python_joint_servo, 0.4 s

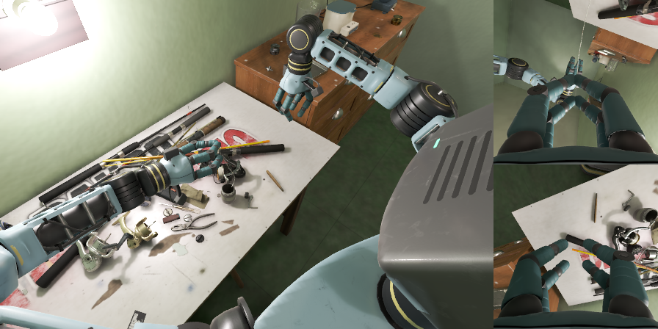R joints 92 25 -75 63 85 -106 -62, 574 -166 229, -4 -1 -100, -17 98 0, 20, tips 19 -18 131, 19 18 131, -19 18 131, -19 -18 131. L joints -54 118 33 117 38 31 -22, 478 92 253, 32 -94 -15, 88 35 -33, 0, tips 19 3 130, 19 -7 131, -19 -6 130, -19 4 131. Torso joints 595. Camera 60 190 734, 58 -25 -78, -36 -93 3
right.servo_j([1.599, 0.431, -1.313, 1.106, 1.489, -1.854, -1.076])
right.gripper.move(0.020)
right.move_thumb(0.019, -0.018, 0.131)
right.move_index(0.019, 0.018, 0.131)
right.move_middle(-0.019, 0.018, 0.131)
right.move_ring(-0.019, -0.018, 0.131)
left.servo_j([-0.936, 2.051, 0.583, 2.050, 0.663, 0.539, -0.392])
left.gripper.move(0.000)
left.move_thumb(0.019, 0.003, 0.130)
left.move_index(0.019, -0.007, 0.131)
left.move_middle(-0.019, -0.006, 0.130)
left.move_ring(-0.019, 0.004, 0.131)
torso.move(0.595)

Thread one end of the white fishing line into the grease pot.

right.servo_j([1.598, 0.431, -1.313, 1.107, 1.489, -1.853, -1.075])
right.move_thumb(0.019, -0.017, 0.131)
right.move_index(0.019, 0.019, 0.131)
left.servo_j([-0.984, 2.063, 0.616, 2.034, 0.896, 0.403, -0.323])
left.move_thumb(0.019, -0.019, 0.116)
left.move_index(0.019, 0.025, 0.108)
left.move_middle(-0.019, 0.025, 0.108)
left.move_ring(-0.019, -0.027, 0.107)
